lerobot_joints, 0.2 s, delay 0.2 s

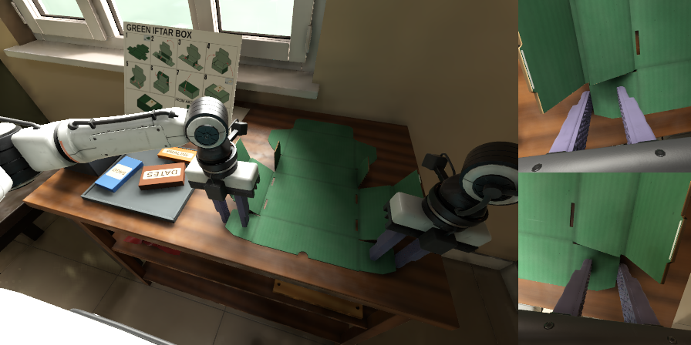R joints 96 47 -108 113 -89 71 -115, 409 -170 16, -1 10 -99, 1 -99 -10, 37. L joints 68 46 -76 114 78 -90 67, 404 158 15, 0 -10 -100, 2 -100 10, 37. Torso joints 288. Base. Head 17 47. Camera 146 23 477, 65 20 -73, 29 -96 0
{"right_j1.pos": 95.7, "right_j2.pos": 46.8, "right_j3.pos": -108.1, "right_j4.pos": 113.5, "right_j5.pos": -89.2, "right_j6.pos": 70.5, "right_j7.pos": -115.4, "right_grip.pos": 29, "left_j1.pos": 68.5, "left_j2.pos": 45.6, "left_j3.pos": -75.7, "left_j4.pos": 114.2, "left_j5.pos": 78.3, "left_j6.pos": -89.9, "left_j7.pos": 67.3, "left_grip.pos": 29, "t1.pos": 288.2, "forward.pos": 0.0, "left.pos": 0.0, "turn_left.pos": 0.0, "pan.pos": 16.8, "tilt.pos": 47.0}

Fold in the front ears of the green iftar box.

{"right_j1.pos": 98.3, "right_j2.pos": 44.0, "right_j3.pos": -105.3, "right_j4.pos": 113.5, "right_j5.pos": -85.7, "right_j6.pos": 73.3, "right_j7.pos": -113.1, "right_grip.pos": 28, "left_j1.pos": 72.6, "left_j2.pos": 42.0, "left_j3.pos": -74.7, "left_j4.pos": 114.0, "left_j5.pos": 81.8, "left_j6.pos": -92.9, "left_j7.pos": 70.6, "left_grip.pos": 28, "t1.pos": 289.6, "forward.pos": 0.0, "left.pos": 0.0, "turn_left.pos": 0.0, "pan.pos": 16.8, "tilt.pos": 47.0}
